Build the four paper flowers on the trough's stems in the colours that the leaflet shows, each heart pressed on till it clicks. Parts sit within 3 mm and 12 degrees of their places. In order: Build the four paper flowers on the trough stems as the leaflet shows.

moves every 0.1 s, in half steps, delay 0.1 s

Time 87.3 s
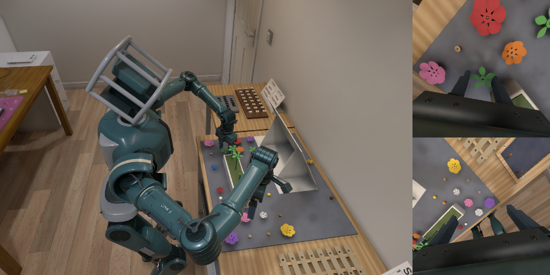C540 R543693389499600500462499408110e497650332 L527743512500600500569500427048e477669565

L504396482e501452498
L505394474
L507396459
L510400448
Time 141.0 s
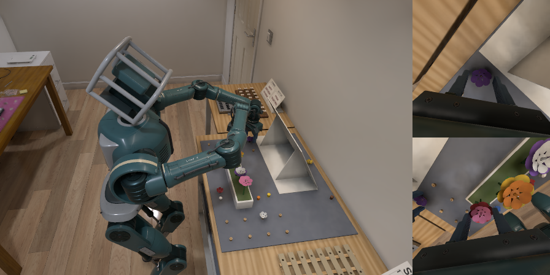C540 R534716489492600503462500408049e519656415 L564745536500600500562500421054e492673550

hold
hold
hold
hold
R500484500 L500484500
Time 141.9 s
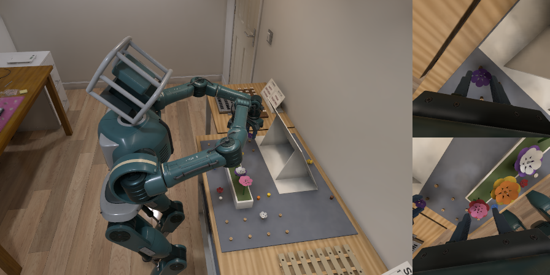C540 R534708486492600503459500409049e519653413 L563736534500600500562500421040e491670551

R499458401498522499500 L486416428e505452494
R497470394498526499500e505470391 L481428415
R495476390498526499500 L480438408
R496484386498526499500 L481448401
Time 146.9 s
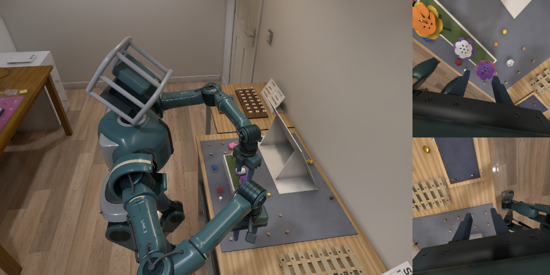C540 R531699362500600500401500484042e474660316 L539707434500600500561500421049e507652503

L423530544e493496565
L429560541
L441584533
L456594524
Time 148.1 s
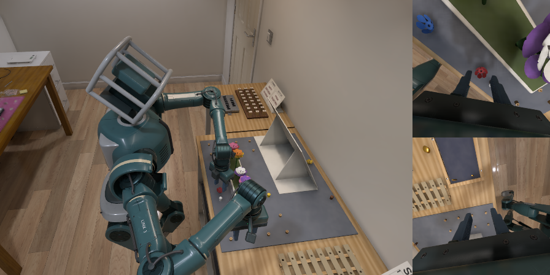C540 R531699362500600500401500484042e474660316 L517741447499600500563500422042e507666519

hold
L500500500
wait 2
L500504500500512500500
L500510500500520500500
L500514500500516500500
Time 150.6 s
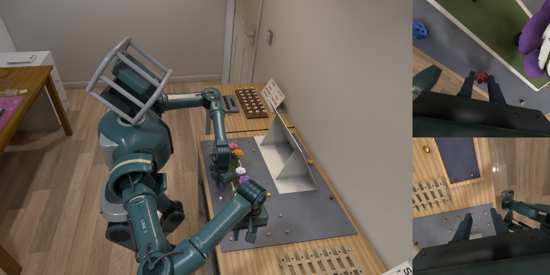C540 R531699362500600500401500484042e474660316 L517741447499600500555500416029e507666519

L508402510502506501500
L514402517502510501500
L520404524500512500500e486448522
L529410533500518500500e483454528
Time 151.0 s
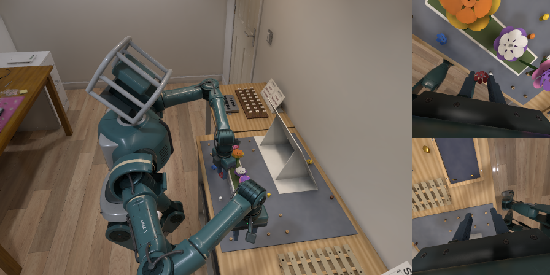C540 R531699362500600500401500484042e474660316 L519720449499600500551500414029e505655523

L536418542500524500500e482464529
L544436553502528501500
L550452560500532500500
L549476562500532500500
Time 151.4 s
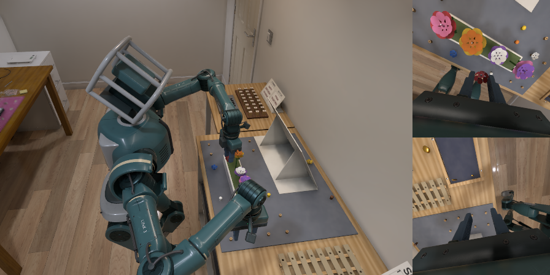C540 R531699362500600500401500484042e474660316 L525705456500600500539500408029e501648529

L544494557500530500500
L532510541502522501500
L520514524502512501500
R500500500 L508516510500506500500
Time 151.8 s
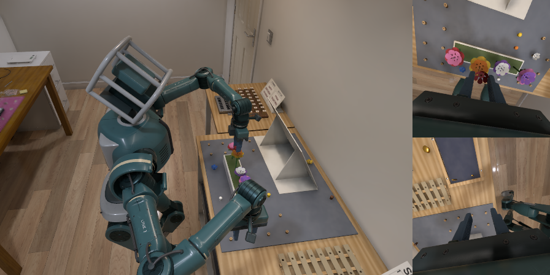C540 R531699362500600500401500484042e474660316 L535700468499600499518499402029e499649535

L504512502501502498500
hold
L499502497
hold
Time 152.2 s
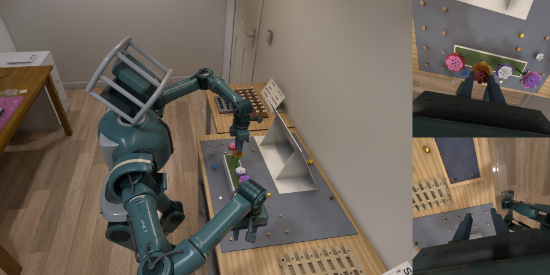C540 R531699362500600500401500484042e474660316 L537703470500600500514500401029e499650535

hold
hold
L500502500
L500506500499502502500
L500510500
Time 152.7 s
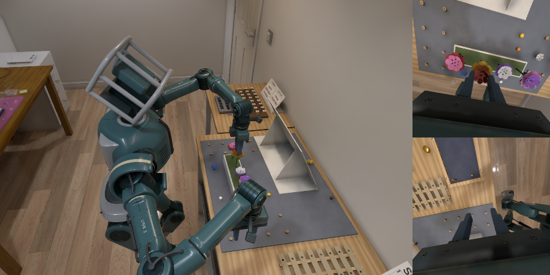C540 R531699362500600500401500484042e474660316 L537704470500600500514500401029e499650535

L500510500
L500510500
L500510500
L500510500
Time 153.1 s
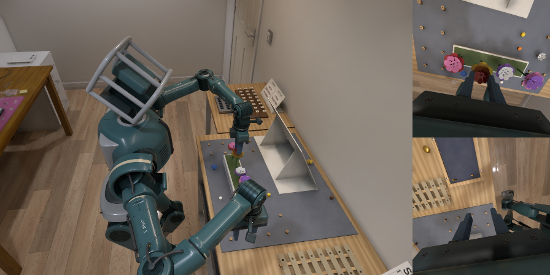C540 R531699362500600500401500484042e474660316 L537705470499600500513500401029e499652536

L500508500
L500506500
L500504500
hold
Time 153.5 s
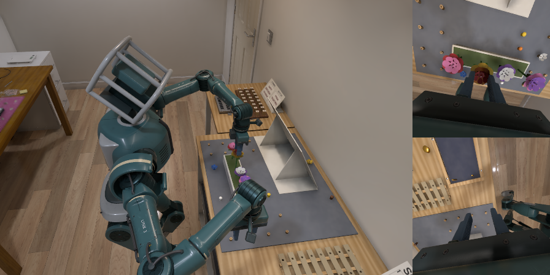C540 R531699362500600500401500484042e474660316 L537707470499600500513500401029e500652536

hold
hold
L500500500500500500508
hold
hold
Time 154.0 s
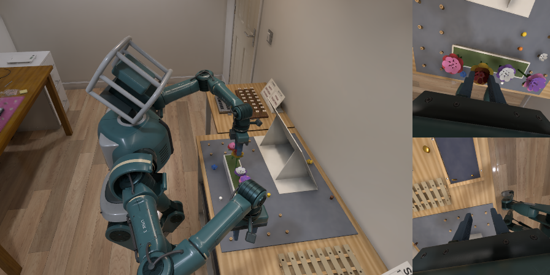C540 R531699362500600500401500484042e474660316 L537707470499600500513500401034e500653536

hold
L500492500
L500478500
L490470507
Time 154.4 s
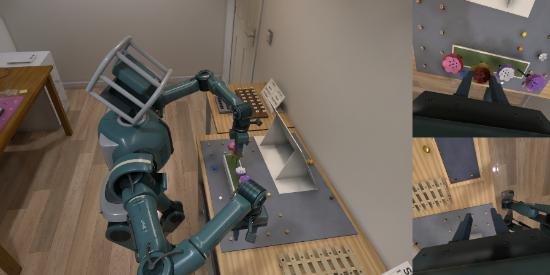C540 R531699362500600500401500484042e474660316 L537706470499600500513500401037e500652536

L474472515500496500500
L451490526500492500505
L430514539500488500500
L421544544500486500500
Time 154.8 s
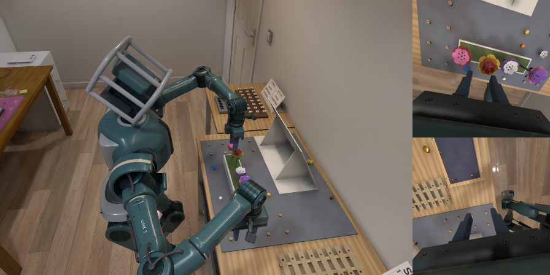C540 R531699362500600500401500484042e474660316 L531702473499600500516500401038e497650540

L427568542500488500500e464524556
L441586533500490500500e472532542
L457596522499492502500e482542529
L471602516e493548515
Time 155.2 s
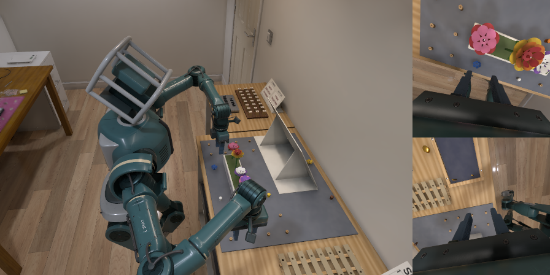C540 R531699362500600500401500484042e474660316 L516717482500600500525500403042e490655552

L483604510
L489588504500498500500
L495564502
L499536502
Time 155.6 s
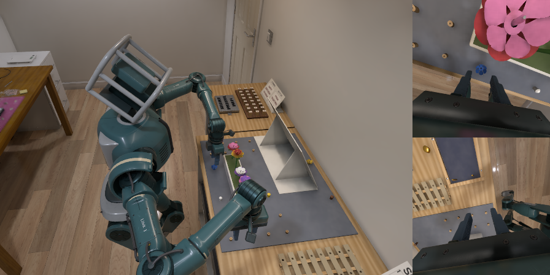C540 R531699362500600500401500484042e473659316 L512737483499600500527500404042e489665554

L500520500
L500510500
hold
hold
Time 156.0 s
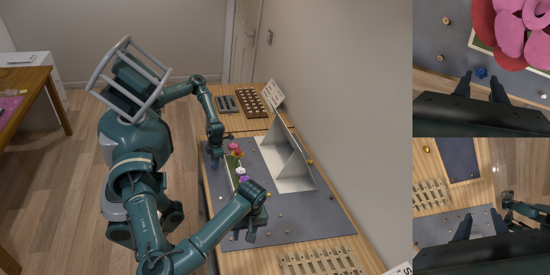C540 R531699362500600500401500484042e473659316 L512741483499600500527500404042e489668553

L500500500
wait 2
L500494500500498500500
L500488500500496500500
L500488500500488500500
L500492500500480500500
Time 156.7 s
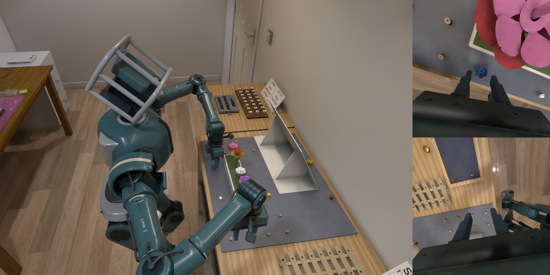C540 R531699362500600500401500484042e473659316 L512740483499600500528500404042e489667554

L500496500500476500500
L500498500500478500500
L498504499500484500500
L498510499500492500500
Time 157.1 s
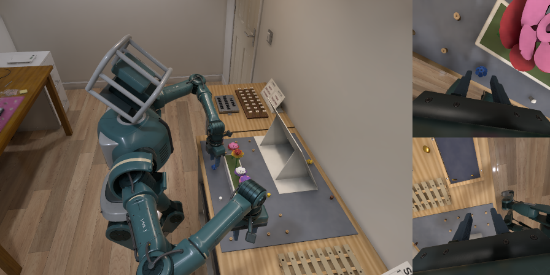C540 R531699362500600500401500484042e473659316 L512739484499600500544500410042e489667554

L501512498
L501510498
hold
hold
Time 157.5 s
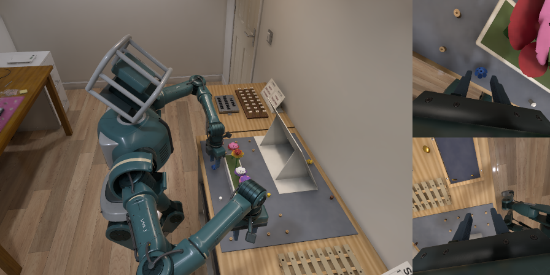C540 R531699362500600500401500484042e473659316 L512741483499600500546500411042e489669553

hold
L502500501
hold
L500500500500498500500
hold
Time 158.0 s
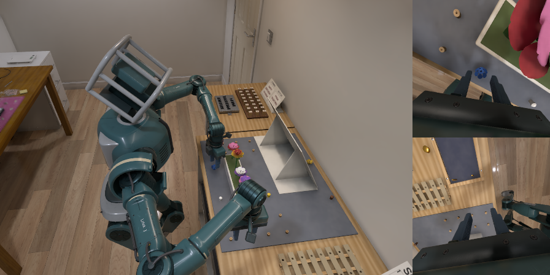C540 R531699362500600500401500484042e473659316 L512741483499600500546500411042e489669553

hold
L500512500
L500524500
L498528499
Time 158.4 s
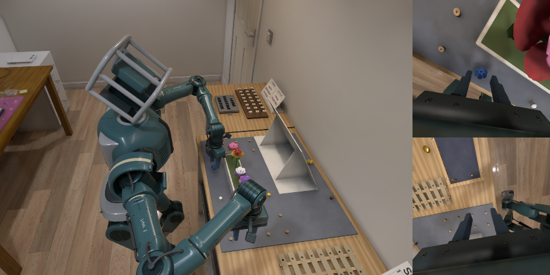C540 R531699362500600500401500484042e473659316 L512742483499600500547500411042e489669553

L498522499500498500500
L500514500
hold
L500502500
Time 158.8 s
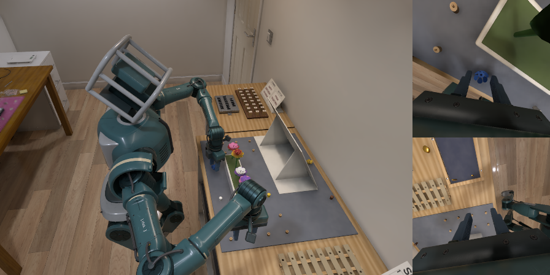C540 R531699362500600500401500484042e473659316 L512746483499600500547500412042e489672553

L500500500500500500484
hold
hold
hold
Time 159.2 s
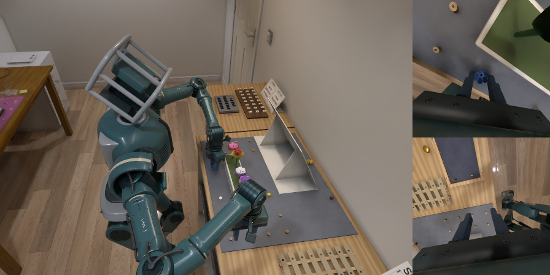C540 R531699362500600500401500484042e473659316 L512747483499600500547500412030e489672553

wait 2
R508504512 L500486500
R516512527 L501468498
R531528549 L503440497500502500500
R542542567 L504420495
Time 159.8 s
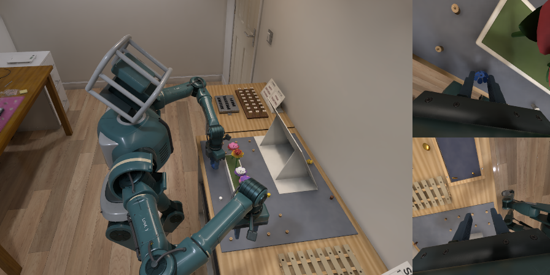C540 R532700365500600500401500484042e476658317 L512743483499600500547500412029e489670553

R549552577 L509404491500504500500
R550556579500500500500 L513400486500506500500e507444490
R550558579 L521400477500508500500
R550560579 L527406468500510500500
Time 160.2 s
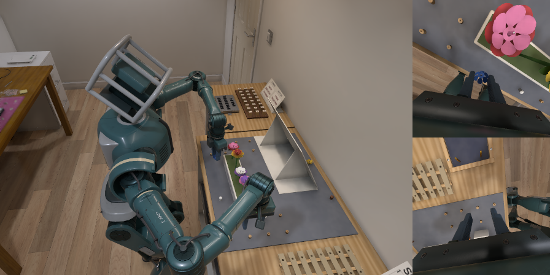C540 R542711380499600499401499484042e491657325 L514725481500600500545500411029e490661553

R550560579 L536414459502512501500
R550560579e566508569 L544422452502516501500
R550562579 L551436440500518500500
R549560577 L559454432500522500500
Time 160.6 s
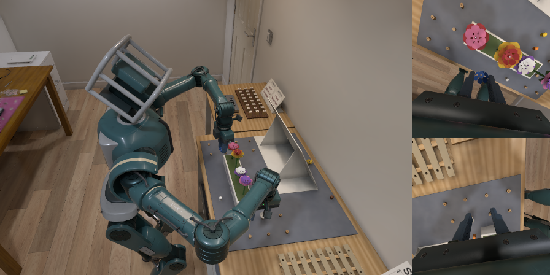C540 R552723396499600499401499484042e506659338 L521706473499600500537501407029e495652544

R544558568 L564480426500524500500
R536552556 L566506427500524500500
R522540534 L555538437498520499500
R511528514 L541558453499514497500
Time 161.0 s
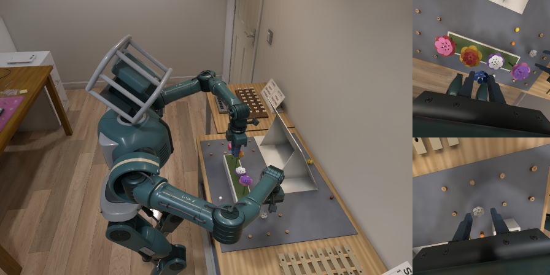C540 R560734409499600499401499484042e516664353 L532700460499600500523501403029e503650527

R504514502 L525558474499508497500
R500504500 L511544490
L503528499
R500500500 L500516500
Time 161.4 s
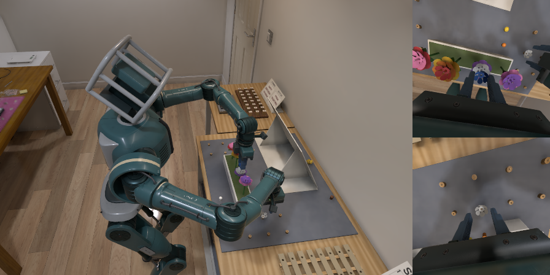C540 R562739412499600499401499484042e517666355 L539710451499600500514500401029e506656519

L500506500
hold
hold
hold
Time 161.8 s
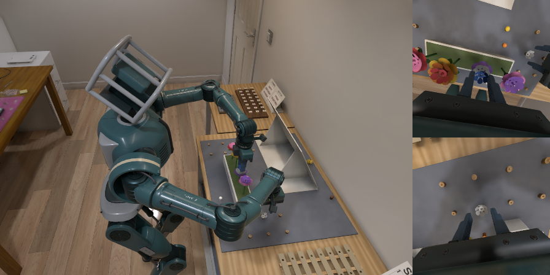C540 R562739412500600499401499484042e517666355 L539713451500600500514500401029e506657520

hold
L500504500
L500506500500502500500
L500510500
L500510500e501498498
L498510499
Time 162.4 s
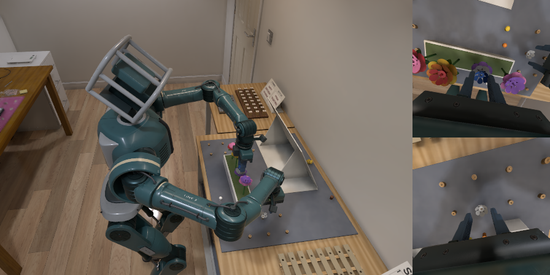C540 R562739412500600499401499484042e517666355 L539714451500600500513500401029e506657520

L500510500
L500510500
L500510500
L500508500
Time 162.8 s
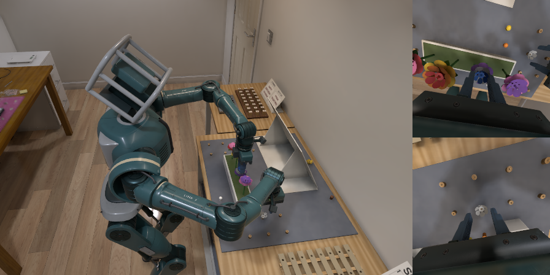C540 R562739412500600499401499484042e517665355 L539717451500600500513500401029e506658520

hold
hold
R500512500500504500500 L500500500500500500508
R499524502500506500500
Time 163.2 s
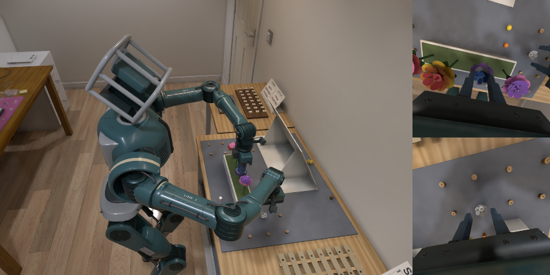C540 R562739412500600499401499484042e517665355 L539717451500600500513500401029e506658520

R499526502
R500520500
R501514498
hold
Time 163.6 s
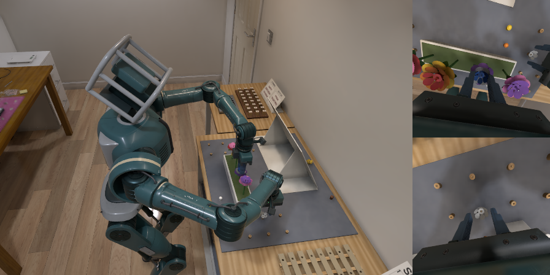C540 R562743412499600499401499486042e517668356 L539718451500600500513500401029e506658520

R500502500
R499500502500500500484
hold
R500500500
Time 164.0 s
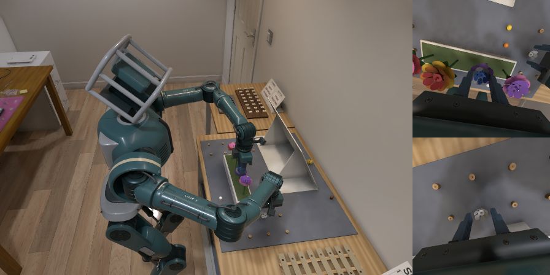C540 R562745412500600499401499486039e517668356 L539718451500600500513500401037e506658520

hold
hold
hold
R500484500 L500484500
R499464502 L499466502
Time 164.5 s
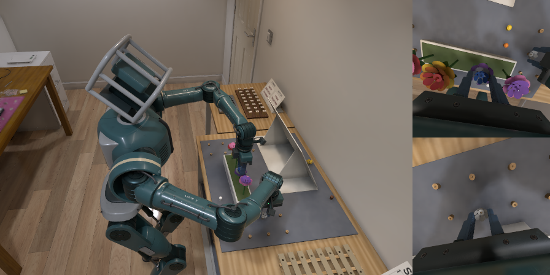C540 R562745412500600499401499486029e517668356 L539718451500600500513500401037e506658520

R497432507 L496440509
R496408514500498500500 L491428525
R490394526500494500500 L481432553500498500500
R484396541499492502500 L472450582502496501500
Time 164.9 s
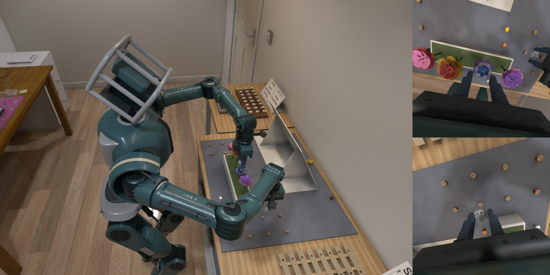C540 R561732414500600500401500486029e517663355 L538707453500600499513499401037e505653522

R478404558499488502500 L467466599502494501500
R476414568500486500500 L464478604500494500500
R472426577500484500500e512458551 L463488606499496502500
R470436587500484500500 L463492606499496502500
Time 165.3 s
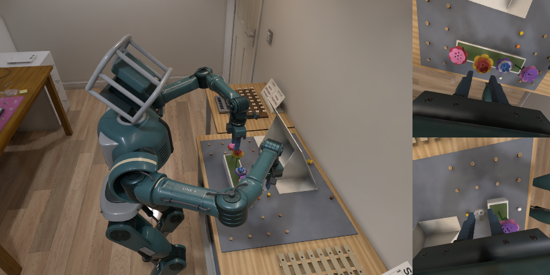C540 R558712425500600500402500478029e518654361 L532698472500600500517500401037e497650539

R466446595500482500500 L462494608502494501500e432500583
R465456598500480500500 L462494608502494501500e425498578
R463466602500480500500 L463496606502494501500
R461478605500480500500 L463498606
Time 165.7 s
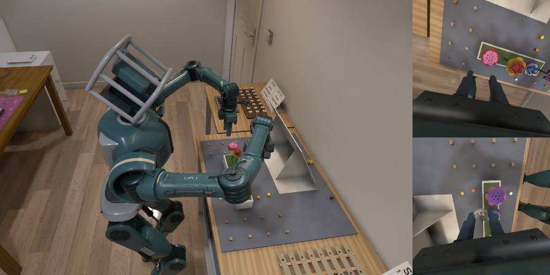C540 R551700444500600499406500466029e521647375 L525697495500600500520500402037e483650558

R461488607500478500500 L463498606499496502500
R461496607502478501500 L463498606499494502500
R461506607502478501500 L463500606502494501500
R462518604500480500500 L463502606502494501500
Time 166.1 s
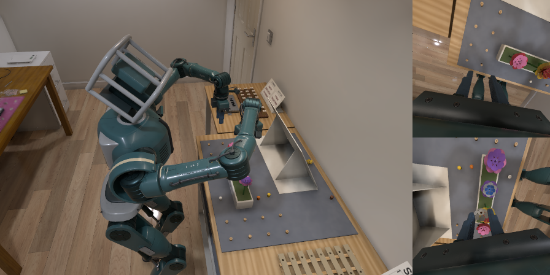C540 R543697466499600499413499452029e522645395 L517696517500600499524499403037e465654571

R466538595501482498500 L463502606502494501500
R470550581501484498500 L463502606502494501500
R481550553503488499500 L463502602500494500500
R491542525 L466506595
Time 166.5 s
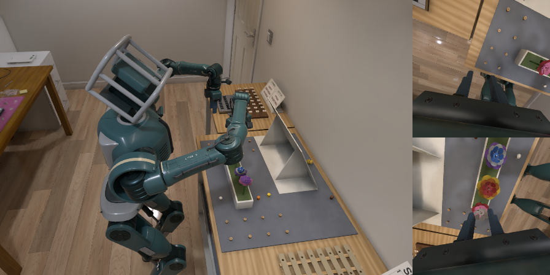C540 R536703486500600499420499440029e519649413 L509697540500600500528500404037e447658578

R499528506 L476510568502498501500
R500516500500500500500 L487512538502498501500
L495508515
hold
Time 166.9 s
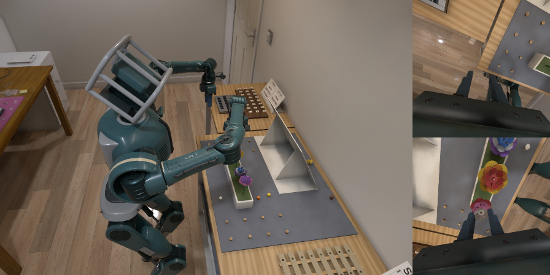C540 R534710489500600500421500438029e518653416 L504698554500600500530500404037e436661579

R500500500
hold
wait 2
R500504500
R500508500
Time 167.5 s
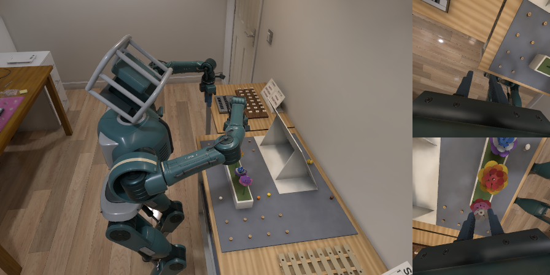C540 R534710489500600500421500438029e518653416 L504699555499600500530500405037e435661579

R500510500
R500510500
R500510500
R500510500
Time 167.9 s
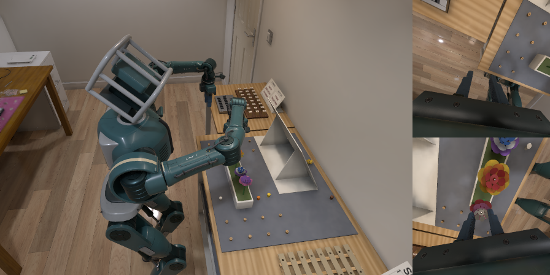C540 R534712489500600500421500438029e519654416 L504699555499600500530500405037e435661579

R500510500
R500508500
R500506500
hold
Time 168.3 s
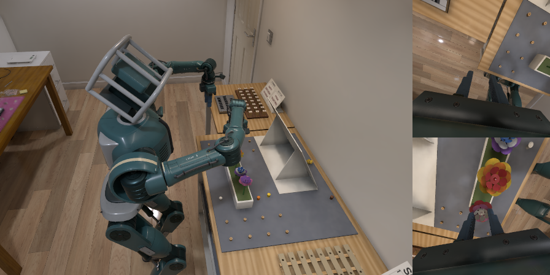C540 R534714489500600500421500438029e519655416 L504699555499600500530500405037e435661579

hold
hold
R500500500500500500510
R500500500500500500508
hold
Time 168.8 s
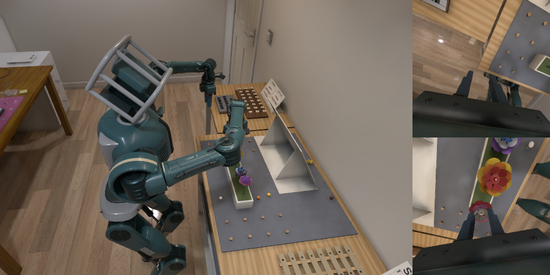C540 R534714489500600500421500438034e519655416 L504699555499600500530500405037e435661579

hold
R500490500
R500476500
R502452495500504500500 L507498499498496499500
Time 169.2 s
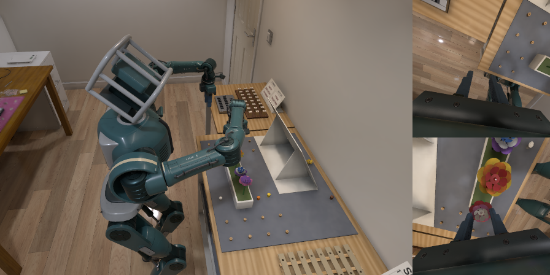C540 R534714489500600500421500438037e519655416 L504699555499600500530500405037e435661579

R504428482500508500500 L515492496496492498500
R507414464501514503505 L531482490495484498500
R511416441503522503500 L549472483493474497500e540478494
R515430423503530503500e509458421 L564466474489466495500e552476491
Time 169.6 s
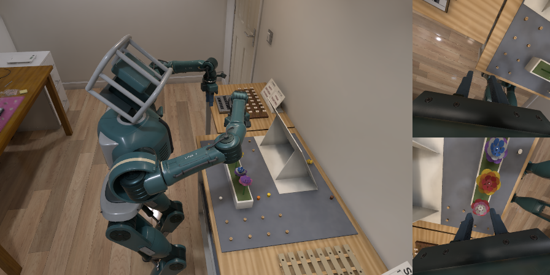C540 R535700486500600500418500443042e519648412 L507697554500600498536498407037e438661579

R515442413505536502500 L571462468488462492500
R517454409505538502500 L571466464488462492500
R518462407505536502500 L573466460489462491500
R518470405503536503500 L572464458490462489500
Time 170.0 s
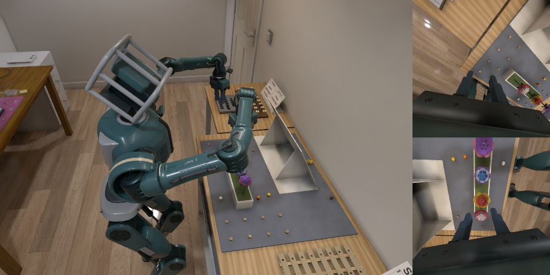C540 R538687468499600504407500464042e520641394 L521690548506599490558489420037e450656577

R517474404504538502500 L571466453490462489500
R516478406505538502500 L572468451490462489500
R518480407506536501500 L574470448492462488500
R518484407504536502500 L574472443493462486500
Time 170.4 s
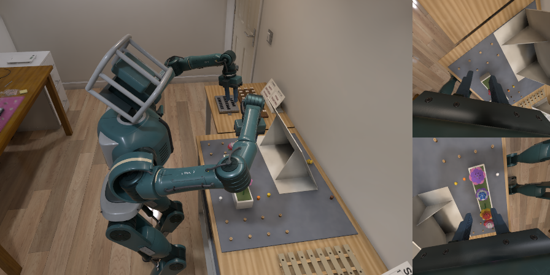C540 R542682449499600509400500491042e519639374 L536683538516598486577479440037e461653573

R518484407504538500500e470498421 L573474441493462486500e550474467
R518486407504538500500e465498421 L575476440493462486500
R518488407504536500500 L575476435495462487500
R518490407504536500500 L577480431496462485500
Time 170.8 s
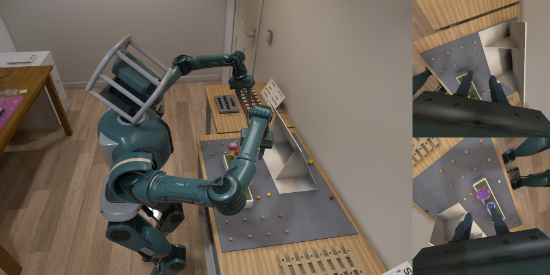C540 R546678429502599512402500518042e512640356 L552677526529595488588469464037e472648566

R518492407505538498500 L578484430496462485500
R518492407505538498500 L580488429498462484500
R518492407503536497500 L581494427500462485500
R518492407503536497500 L582504429500464485500
